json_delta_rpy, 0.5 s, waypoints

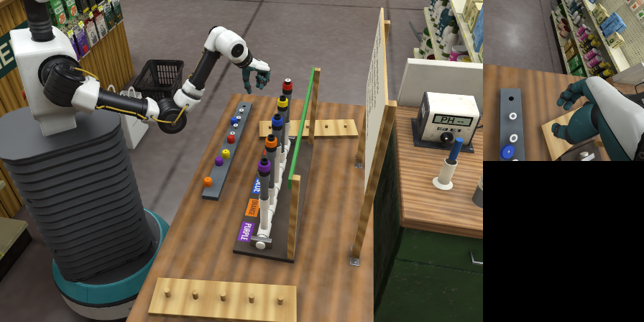R 626 -262 150, 0 0 -100, 97 24 0, 31, tips 15 24 125, 24 69 125, 7 70 125, -10 40 66, -22 39 59. Base. Camera 31 -1376 906, 33 68 -65, 89 -46 -3

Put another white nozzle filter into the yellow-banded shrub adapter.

{"arm": {"position": {"x": -26.8, "y": 58.3, "z": -99.6}, "rotation": {"roll": 0.0, "pitch": 0.1, "yaw": 5.6}, "thumb": {"thumb_x": 0.2, "thumb_y": 0.6, "thumb_z": 0.1}, "middle": {"middle_x": -0.1, "middle_y": 0.8, "middle_z": -0.1}, "ring": {"ring_x": 0.0, "ring_y": 0.3, "ring_z": -0.4}, "little": {"little_x": 0.2, "little_y": 0.0, "little_z": 0.0}}, "base": {"forward": 0.1, "left": 0.0, "turn_left": 0.0}}
